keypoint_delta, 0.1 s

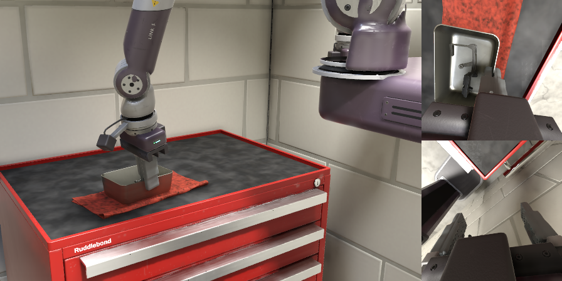R 320 204 1086, 0 100 0, -5 0 100, 94. L -122 337 890, 9 97 21, 68 9 -73, 4. Camera 378, 0 27 96, 100 -1 0

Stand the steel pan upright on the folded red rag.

R500500500500500500500500500 L500500500515502484485498516
